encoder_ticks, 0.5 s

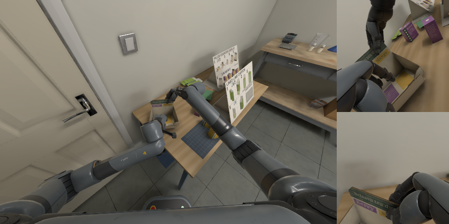R joints 35 24 -28 88 49 -59 37, 659 -25 139, -12 57 -82, 98 19 -2, 0, tips 19 45 122, 25 58 124, 6 57 123, -13 56 121. L joints 22 32 -59 119 -5 -76 64, 495 10 94, 16 -4 -99, -97 16 -17, 58, tips 17 3 124, 28 -98 126, 6 -44 74, -13 -40 66. Torso joints 687. Base. Camera 124 -4 640, 67 -3 -75, -4 -100 0
2446,2318,1726,3050,2608,1380,2466,0,19,45,122,25,58,124,6,57,123,-13,56,121,2300,2414,1378,3399,1987,1183,2774,58,17,3,124,28,-98,126,6,-44,74,-13,-40,66,687,0,0,2048

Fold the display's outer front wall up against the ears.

2445,2310,1716,3024,2610,1381,2461,0,22,73,106,23,41,116,6,47,119,-13,51,119,2293,2415,1374,3400,1979,1187,2777,50,17,-3,124,28,-93,126,6,-44,76,-13,-40,67,686,0,0,2048
